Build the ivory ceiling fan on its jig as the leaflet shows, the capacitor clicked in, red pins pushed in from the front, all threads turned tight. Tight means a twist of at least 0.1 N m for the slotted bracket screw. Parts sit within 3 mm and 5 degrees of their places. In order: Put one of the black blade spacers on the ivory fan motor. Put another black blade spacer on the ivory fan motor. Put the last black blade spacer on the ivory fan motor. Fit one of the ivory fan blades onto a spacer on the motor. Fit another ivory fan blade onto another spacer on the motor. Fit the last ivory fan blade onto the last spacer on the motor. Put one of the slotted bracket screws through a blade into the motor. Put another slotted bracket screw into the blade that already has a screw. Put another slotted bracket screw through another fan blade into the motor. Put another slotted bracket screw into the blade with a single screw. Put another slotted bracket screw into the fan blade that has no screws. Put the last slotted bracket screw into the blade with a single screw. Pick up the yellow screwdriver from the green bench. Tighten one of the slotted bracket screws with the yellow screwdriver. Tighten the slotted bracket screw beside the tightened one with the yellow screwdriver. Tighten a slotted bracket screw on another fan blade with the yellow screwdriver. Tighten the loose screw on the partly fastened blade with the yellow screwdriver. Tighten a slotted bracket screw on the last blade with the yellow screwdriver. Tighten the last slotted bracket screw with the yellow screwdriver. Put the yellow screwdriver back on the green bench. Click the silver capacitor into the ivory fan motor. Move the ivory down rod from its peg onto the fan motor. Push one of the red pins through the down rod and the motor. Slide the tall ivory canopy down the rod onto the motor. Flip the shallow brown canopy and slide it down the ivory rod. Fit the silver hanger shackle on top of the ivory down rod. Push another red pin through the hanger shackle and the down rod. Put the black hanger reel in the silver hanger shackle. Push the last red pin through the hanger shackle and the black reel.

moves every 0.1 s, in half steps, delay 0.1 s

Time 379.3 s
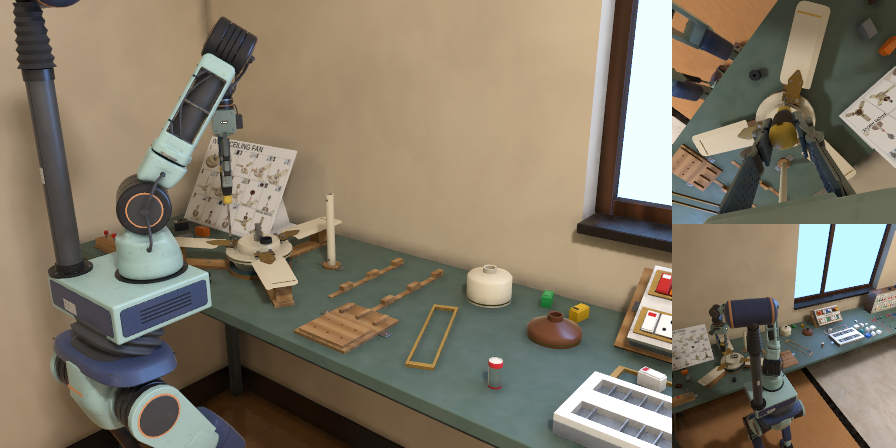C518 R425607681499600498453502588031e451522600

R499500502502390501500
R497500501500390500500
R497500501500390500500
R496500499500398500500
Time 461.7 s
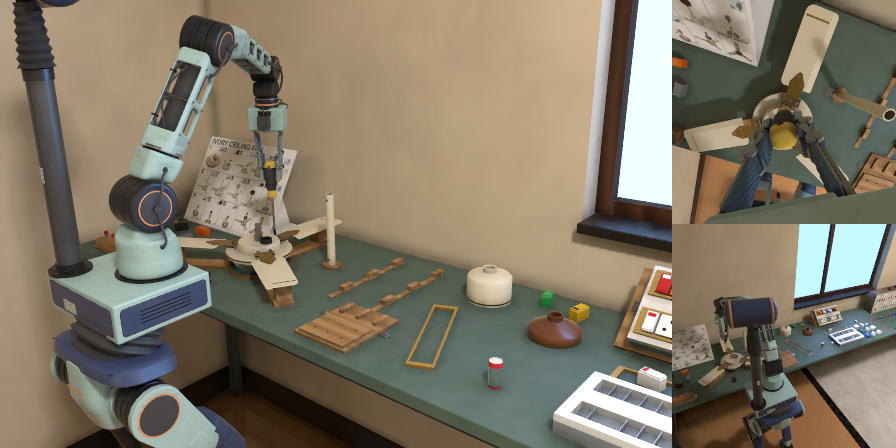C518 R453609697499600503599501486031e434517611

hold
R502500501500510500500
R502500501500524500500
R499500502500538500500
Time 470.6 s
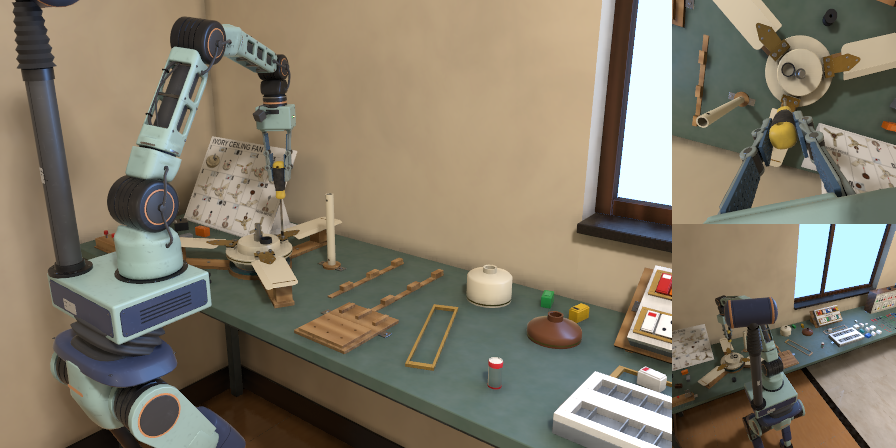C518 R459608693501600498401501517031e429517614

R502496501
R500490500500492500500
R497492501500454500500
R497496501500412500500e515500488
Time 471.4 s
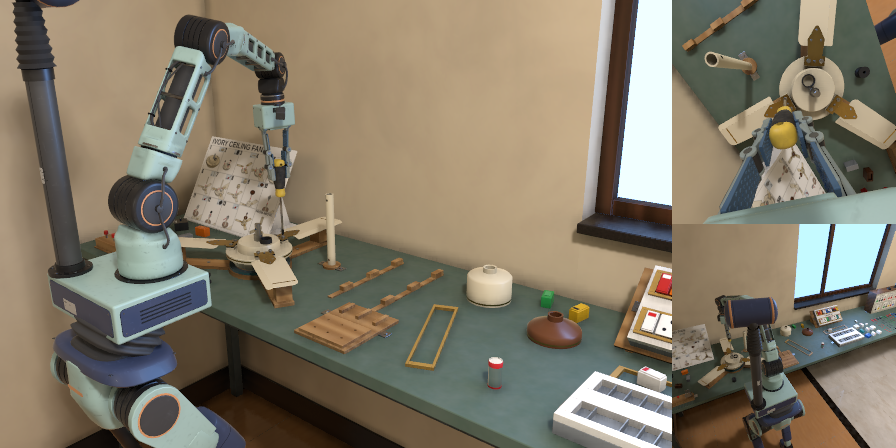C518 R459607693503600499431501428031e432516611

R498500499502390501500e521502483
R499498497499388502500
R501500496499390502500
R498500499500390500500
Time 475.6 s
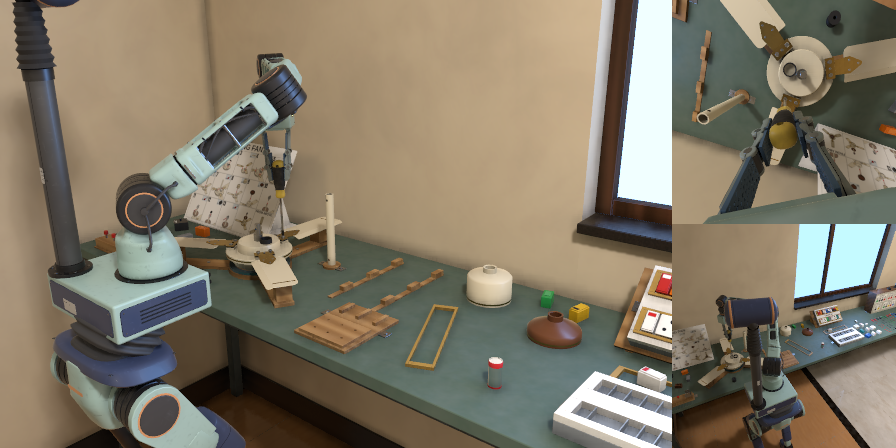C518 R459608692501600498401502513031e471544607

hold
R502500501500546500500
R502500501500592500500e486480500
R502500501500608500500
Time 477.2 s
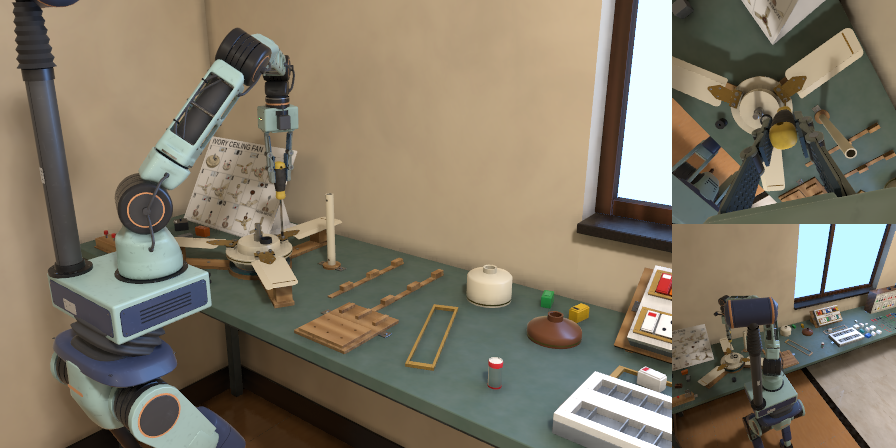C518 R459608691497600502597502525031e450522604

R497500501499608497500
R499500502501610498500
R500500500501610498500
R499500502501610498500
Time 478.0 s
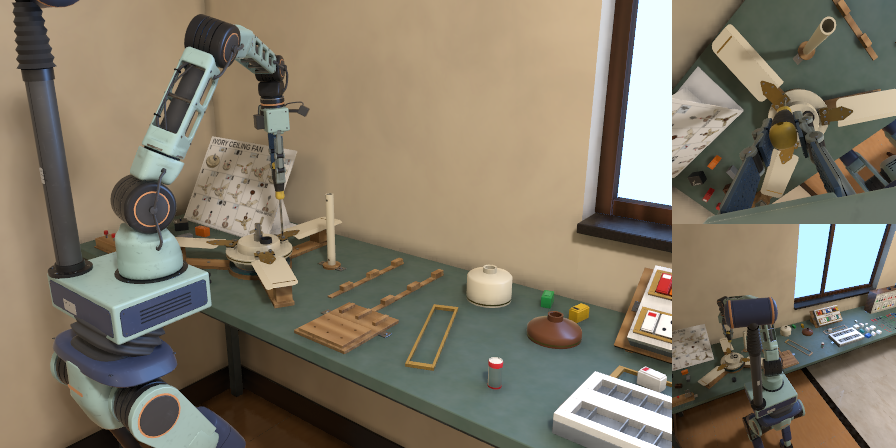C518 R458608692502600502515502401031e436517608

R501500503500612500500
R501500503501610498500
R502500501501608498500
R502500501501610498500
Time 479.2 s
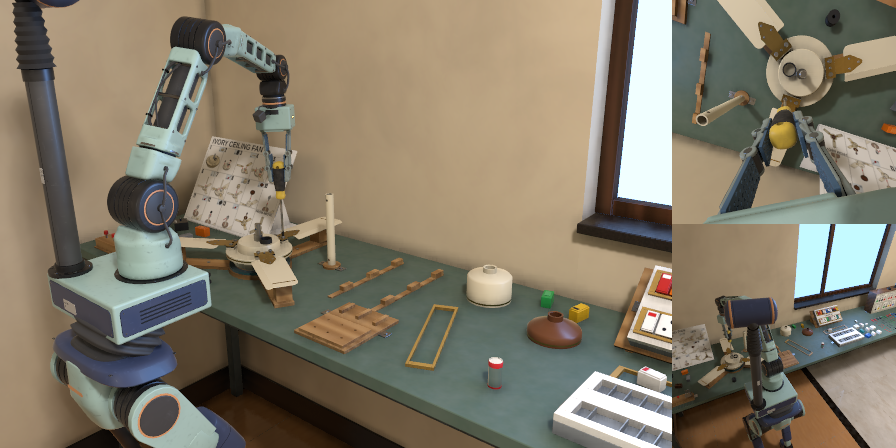C518 R459608693501600498401502514031e429517614

R500490500501492498500
R500490500501454498500
R498496499500412500500
R497502498499394502500
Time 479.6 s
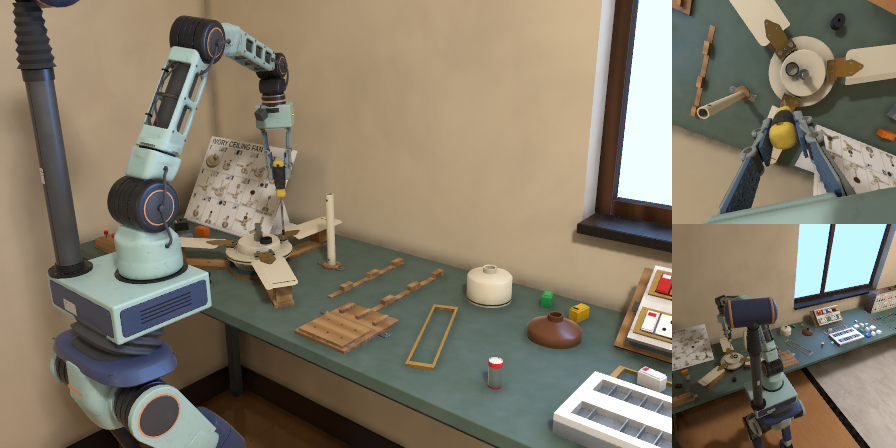C518 R459607693503600499401503490031e429516612

R498500499499390502500
R498500499499388502500e520502487
R498500499500390500500
R499500497500392500500
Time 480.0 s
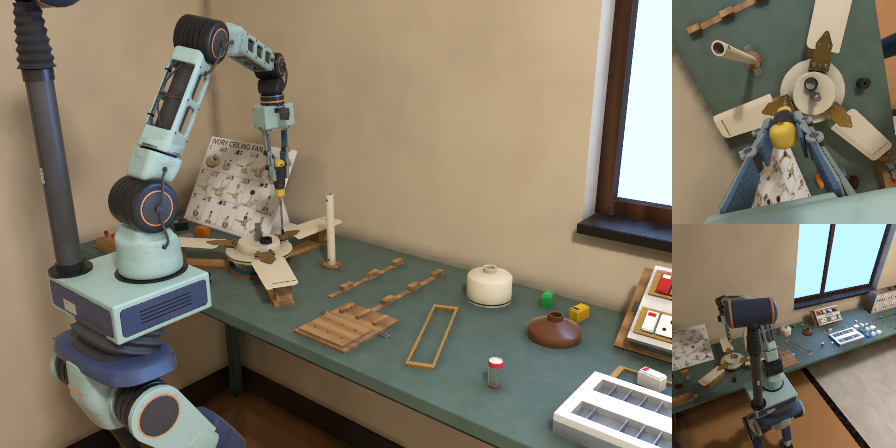C518 R459607693503600500433502426031e432516611

R499498497500390500500
R499500497499388502500e528506487
R501500498499390502500
R501500498500390500500
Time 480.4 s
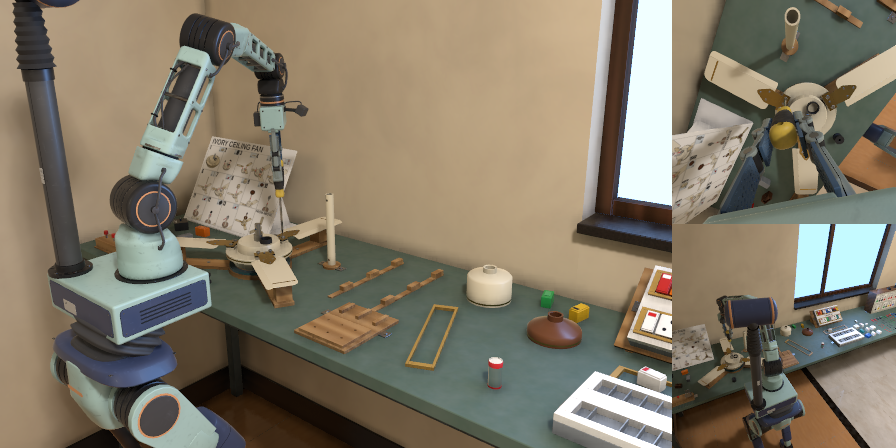C518 R458607692501600502521502402031e438517607

R499500497500390500500
R501500498500390500500e534512489
R503500499500390500500
R503500499500390500500
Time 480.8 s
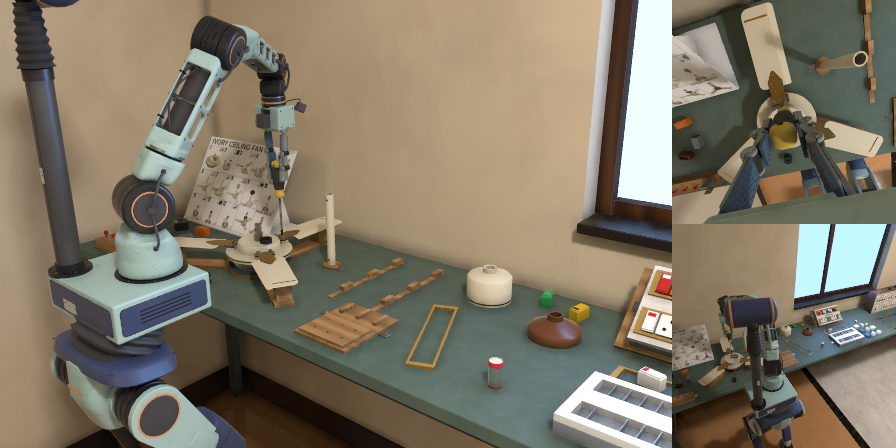C518 R459607692499600503587502451031e444519605

R501498498500390500500e535520494
R503500499500390500500
R503500499500390500500
R502500501500390500500e538528501
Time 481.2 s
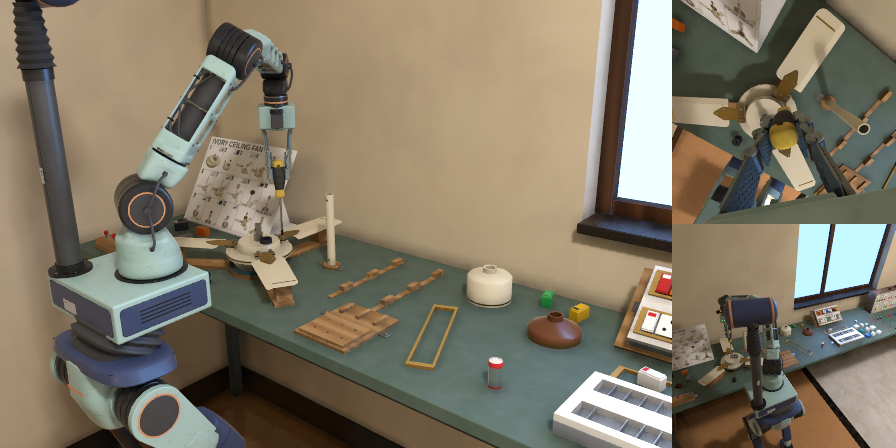C518 R459607691497600502595502532031e452524604

R501500503500388500500
R503500502500390500500
R501500503500390500500e533530505
R499500502500390500500
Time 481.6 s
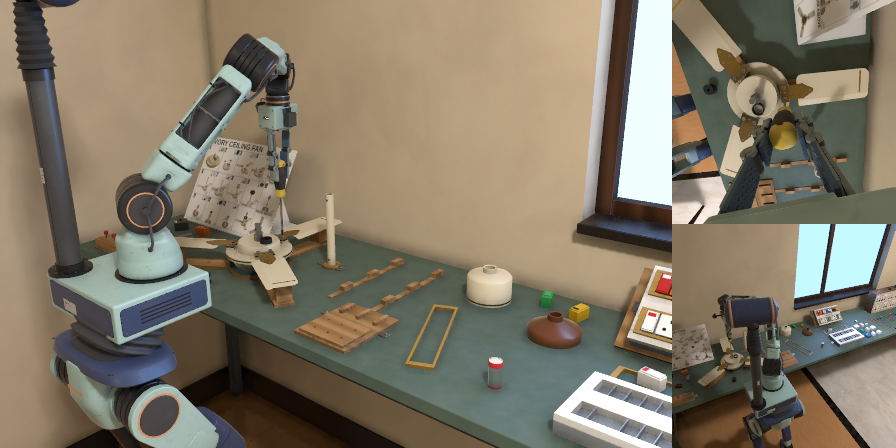C518 R460607692497600500539501592031e460530605

R499500502500390500500
R499500502501390498500e527532506
R499500502501388498500
R499500502500388500500
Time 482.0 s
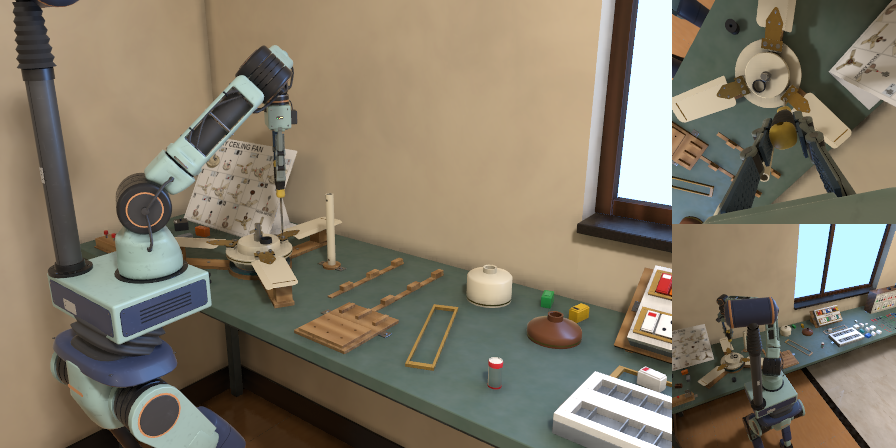C518 R459607692499600498457501590031e465537606

R497500501498390499500
R497500501498388499500e523532505
R497500501500398500500
R500506500500436500500
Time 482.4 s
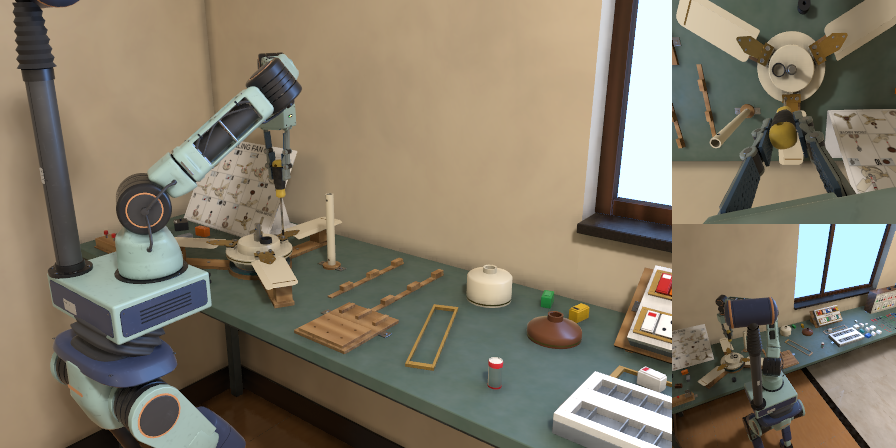C518 R459607692501600498404502529031e470543607

R498508499500478500500
hold
R500502500
hold
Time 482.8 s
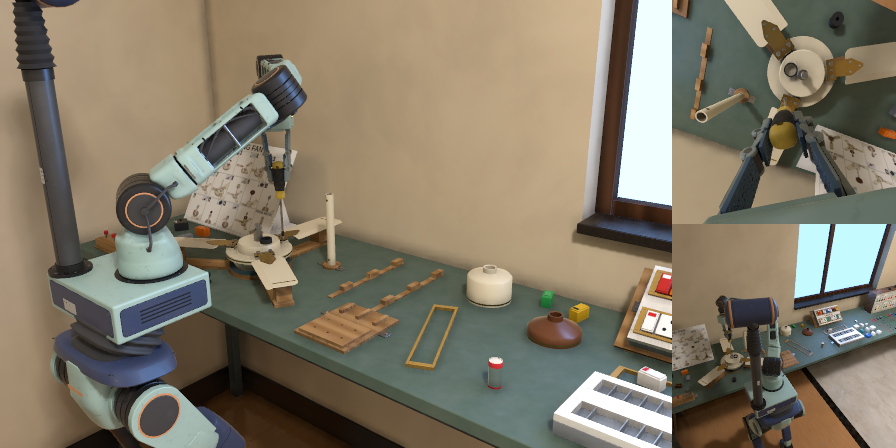C518 R459608692502600498401502510031e470544607

hold
R502500501500546500500
R502500501500592500500e484478499
R502500501500608500500
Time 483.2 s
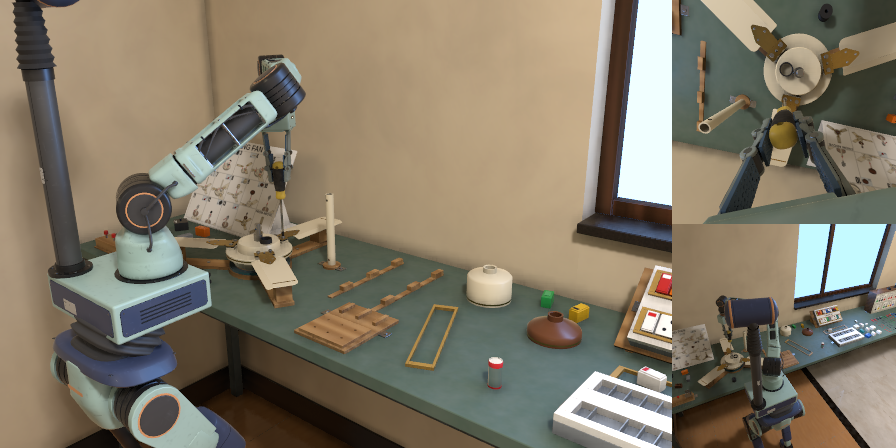C518 R459608692501600498406501534031e470543607

R501500498501610498500
R501500498501610498500e478472493
R501500498501610498500
R501500498500610500500
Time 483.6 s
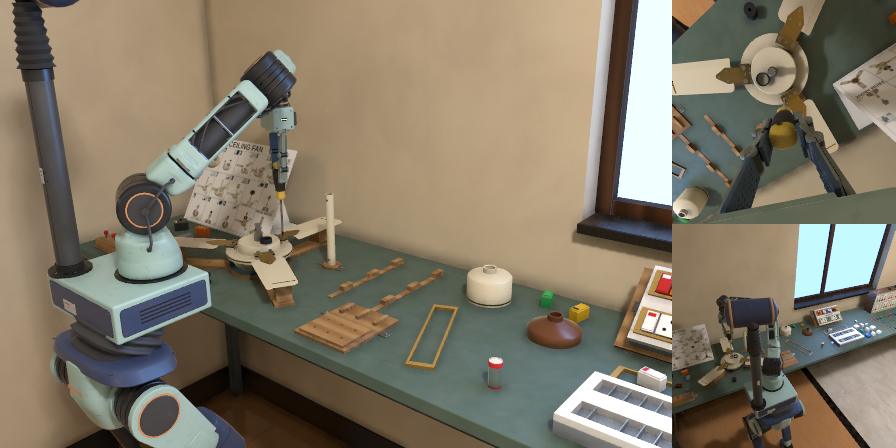C518 R459608692498600498472501596031e464536605

R500500500501610498500
R498500499499610497500e474472495
R498500499501610498500
R501500498501610498500
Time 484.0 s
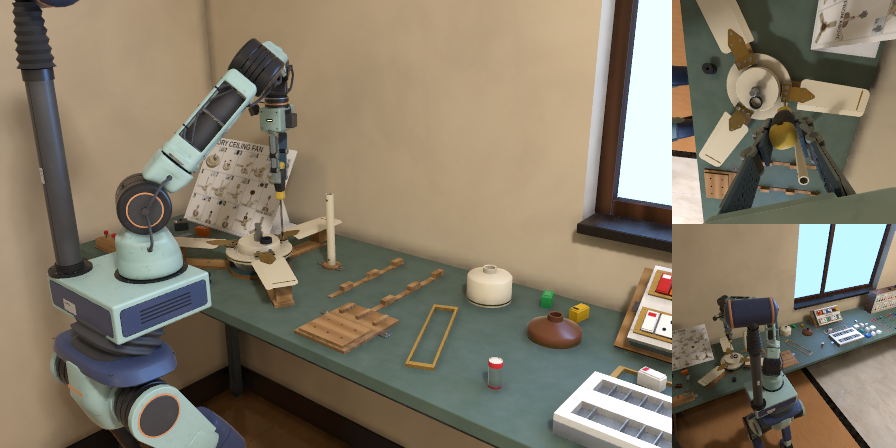C518 R459608692498600500544501590031e459531605

R500500500501610498500
R500500500499610497500
R498500499501610498500e466476501
R498500499501610498500
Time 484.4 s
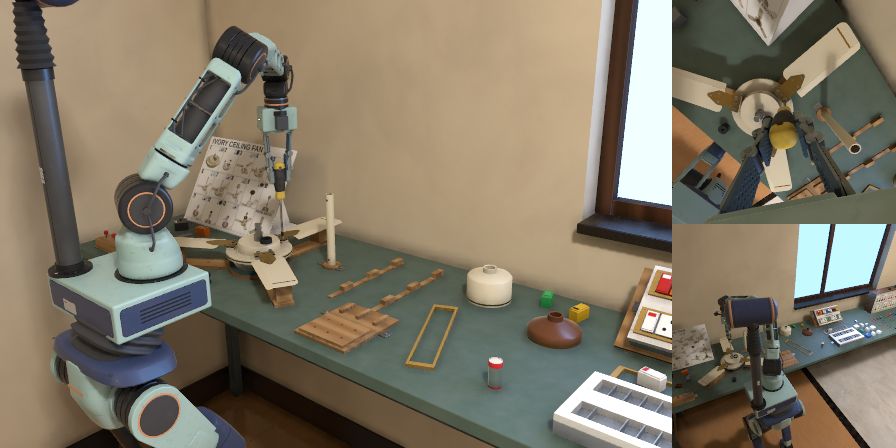C518 R459608691498600502598502517031e450523604

R497500501501610498500
R499500502499610497500
R499500502499612497500
R500500500501610498500e473488509
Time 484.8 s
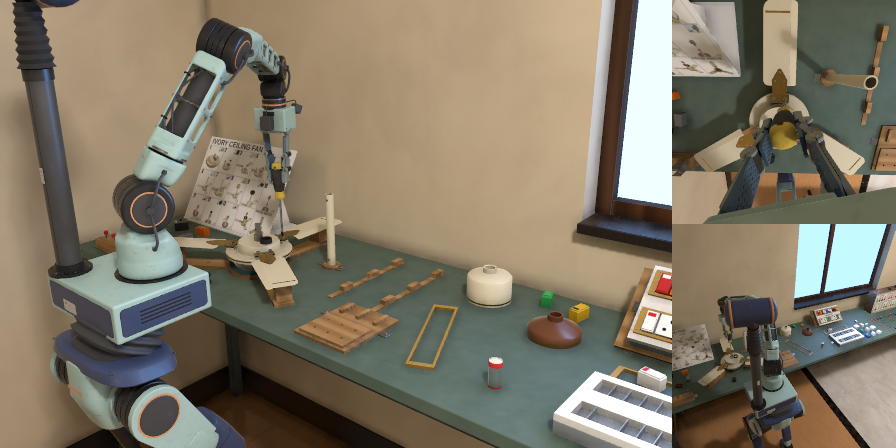C518 R458608692500600503578501438031e442518606

R500500500501610498500
R501500503501612498500
R501500503499610497500
R501500503499610497500
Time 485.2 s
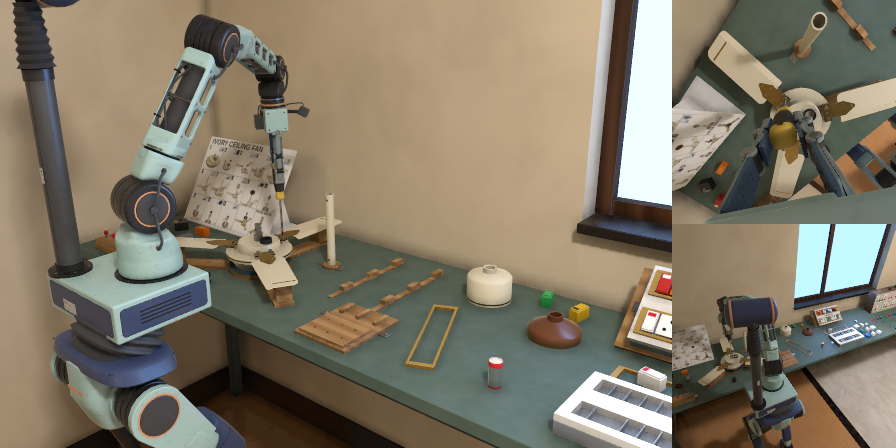C518 R458608692502600502506502400031e436517608

R502500501501610498500
R502500501501610498500e485500512
R501500503501610498500
R502500501501610498500
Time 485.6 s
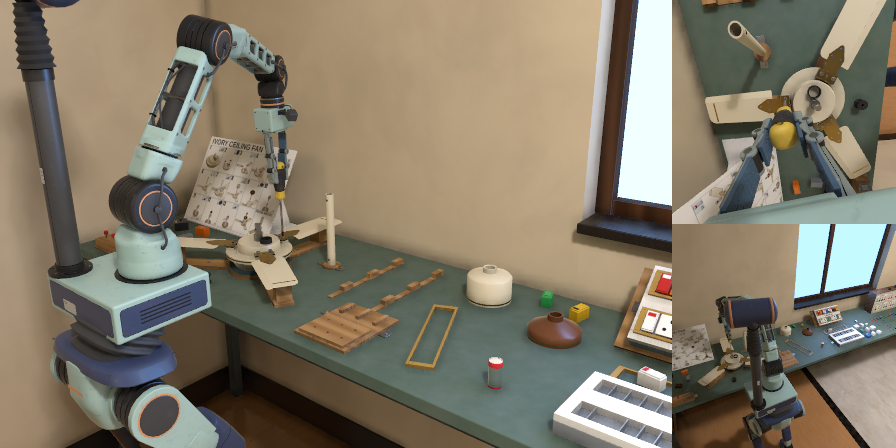C518 R459608693503600500430502429031e432517611

R502500501501610498500
R502500501501610498500
R502500501501602498500
R502500501501566498500
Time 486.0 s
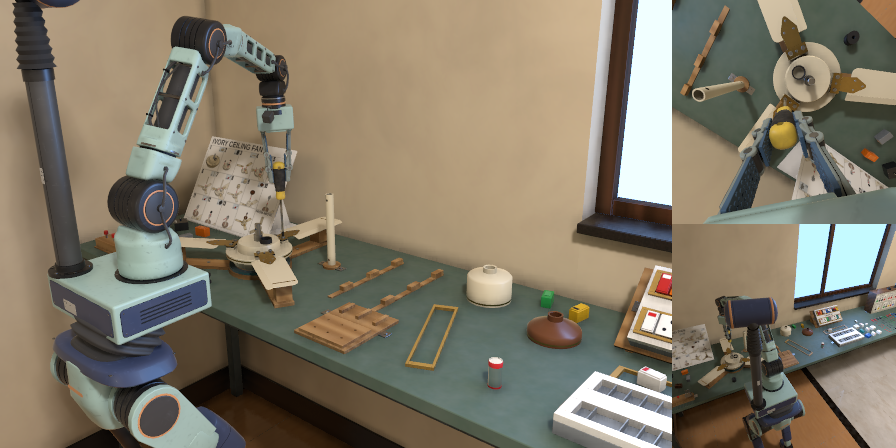C518 R459608693502600498400502503031e428517614

hold
hold
R500500500501500498500
hold
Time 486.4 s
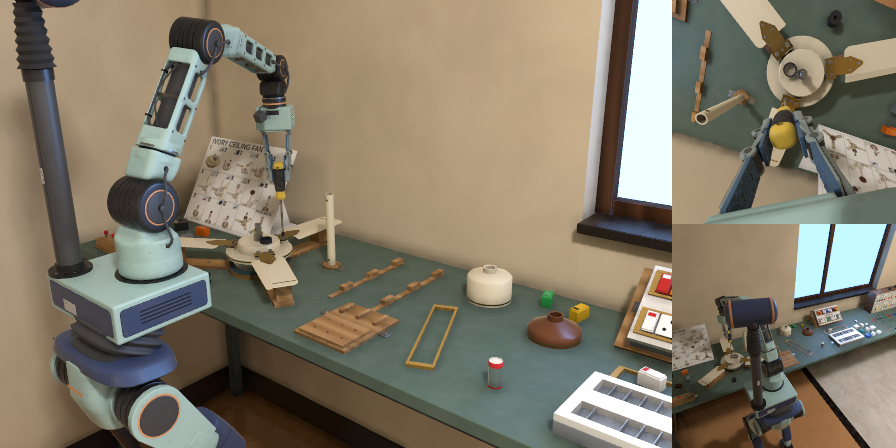C518 R459608693502600498401502513031e428517614

hold
R502496501
R500490500500492500500
R498492499500454500500e513498492
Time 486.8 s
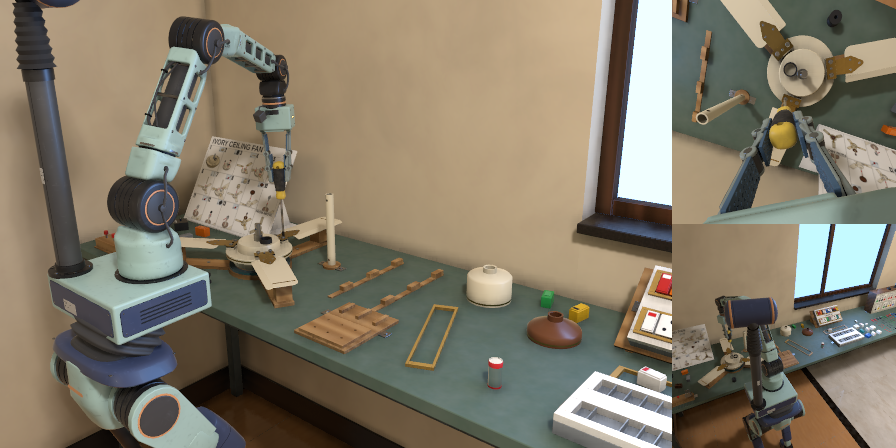C518 R459607693502600498401502511031e428516614

R498496499500412500500
R498500499499394502500
R497500501499390502500
R498500499499390502500
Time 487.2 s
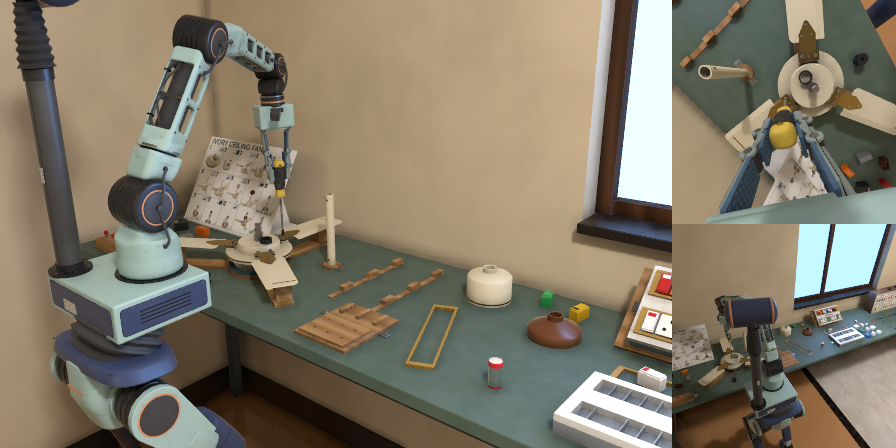C518 R458607693503600499420502441031e431516612

R499500497500390500500
R499500497500390500500e521502483
R499498497499388502500
R501500498499390502500
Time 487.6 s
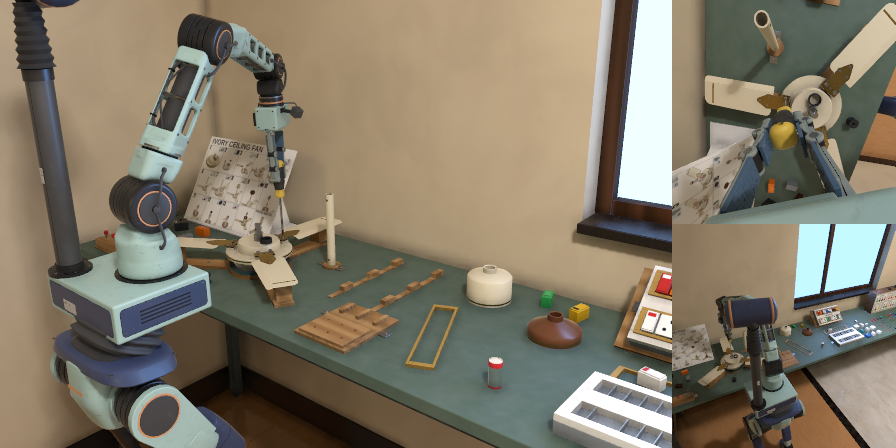C518 R458607692503600502481502402031e434516609

R499500497499390502500
R499500497500390500500
R501500498500390500500e532510487
R501500498500388500500
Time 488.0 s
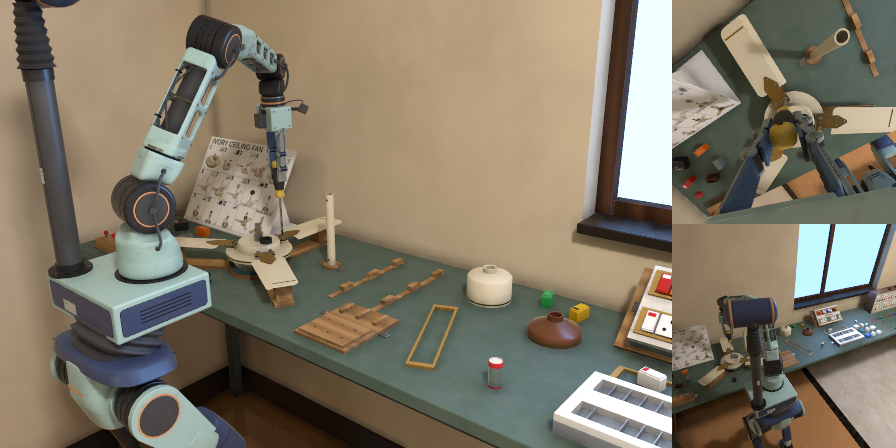C518 R458607692501600503568502427031e441518606

R504498498500390500500
R501500498500390500500
R502500501500388500500e538522496
R502500501498388499500
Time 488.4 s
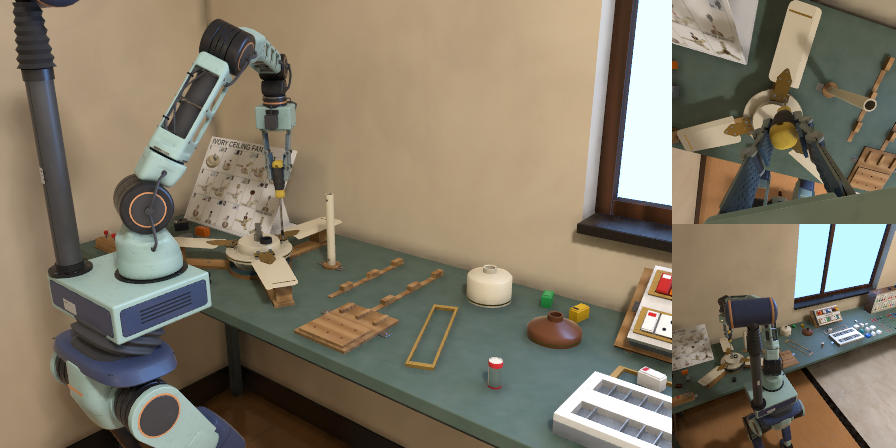C518 R459607691498600503600501503031e448521604

R503500499500390500500
R502500501500390500500e539528499
R502500501500390500500
R502500501498390499500
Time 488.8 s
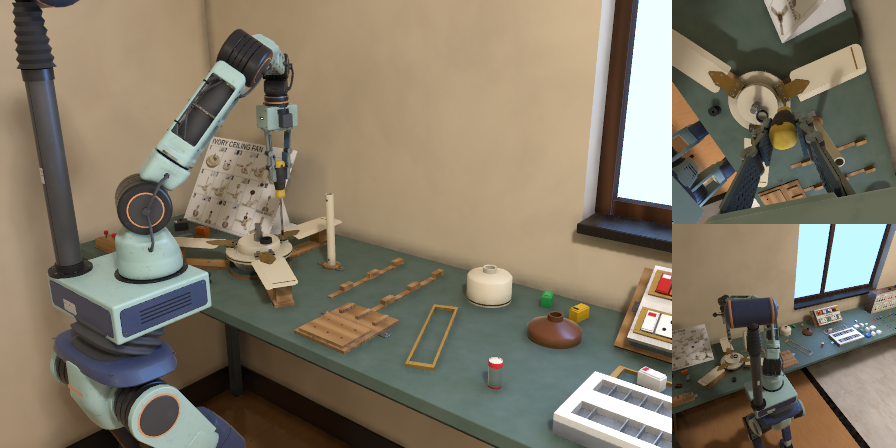C518 R459607692497600501572501569031e454526604

R499498502498390499500
R501500503500388500500e534532506
R501500503499388502500
R500500500500390500500
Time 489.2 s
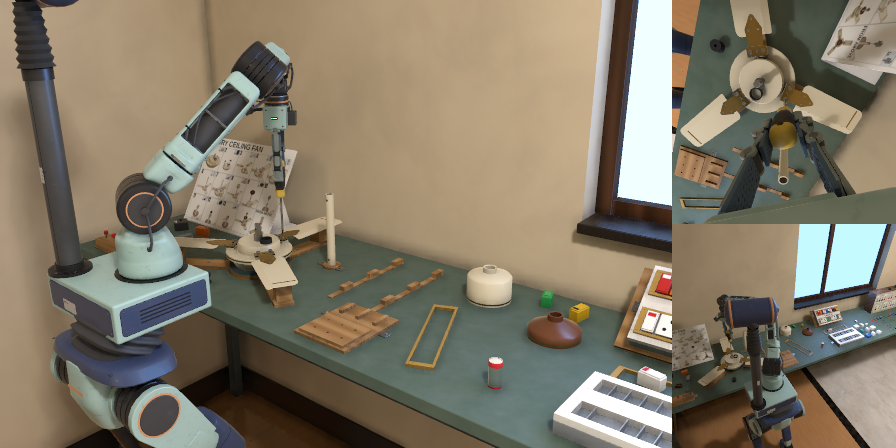C518 R460607692498600498485501599031e463534605

R496500502500390500500e524530504
R497500501500390500500
R499502502500390500500
R497500501500390500500e523532505
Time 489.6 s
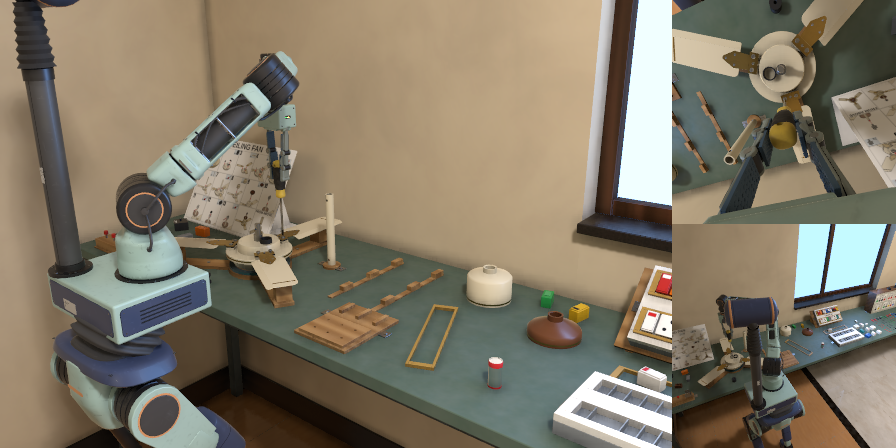C518 R459607692500600498417501555031e468540606

R497500501500398500500
R500504500500436500500
R500508500
R500506500500496500500
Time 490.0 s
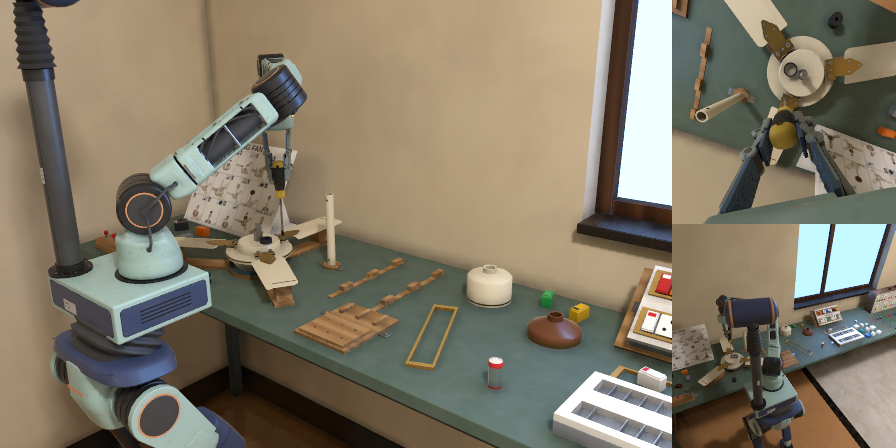C518 R459608692501600498400501509031e471544606

hold
hold
R500498500
R501496498
R499498497
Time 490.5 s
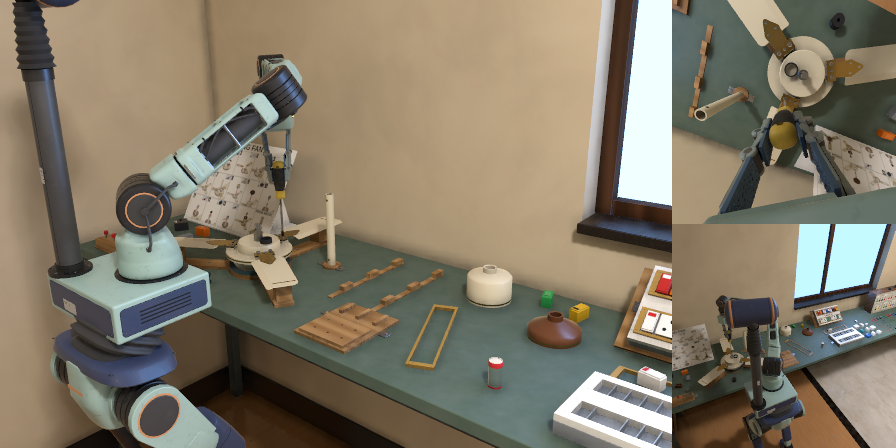C518 R459608692501600498400501508031e470544606

R498504499
R499506502
hold
hold
